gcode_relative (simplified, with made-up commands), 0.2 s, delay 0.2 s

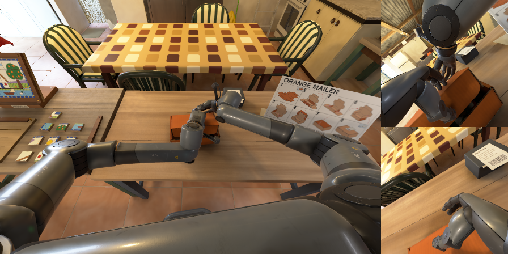R 630 -123 107, 17 83 -53, 66 -49 -57, 67, tips 16 5 123, 27 88 125, 6 89 125, -16 89 121. L 513 -114 121, 29 -10 -95, -91 28 -30, 59, tips 17 -7 123, 27 -83 125, 6 -82 125, -15 -77 121. Base. Head -8 54. Camera 121 -10 669, 58 -8 -81, -14 -99 0

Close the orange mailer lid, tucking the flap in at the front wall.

T1 G91 G1 X0.0 Y0.0 Z0.0 A0.0 B0.0 C0.0 S67.0
T2 G91 G1 X-6.2 Y0.9 Z-6.4 A-0.2 B0.2 C0.0 S43.3
T2 M100 (thumb) 0.1 -1.0 0.0
T2 M100 (index) 0.0 0.9 0.0
